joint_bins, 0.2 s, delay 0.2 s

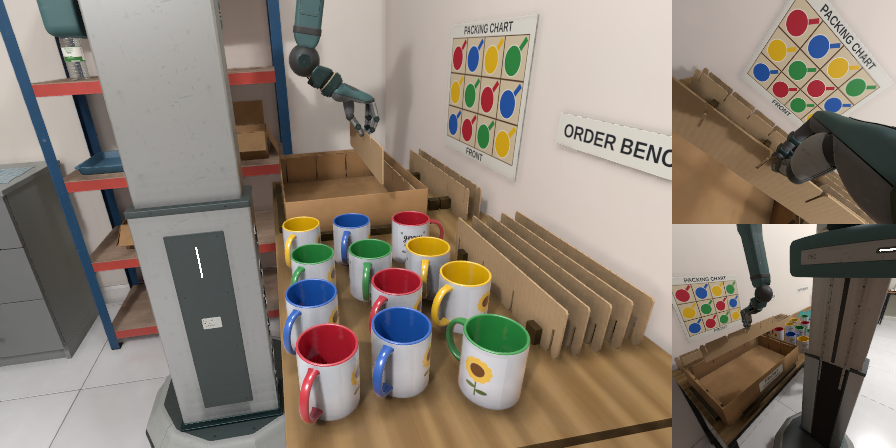R joints 95 66 124 -57 1, 42 -443 226, 0 -17 -99, -9 -98 16, 0, tips 14 41 123, 21 52 126, 3 54 124. Torso joints 963. Base. Camera -1020 -203 442, 90 -13 -41, -16 -99 -5

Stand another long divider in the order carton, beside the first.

128 128 128 128 128 0 128 128 128 128 128 128 128 128 128 128 141 128 129
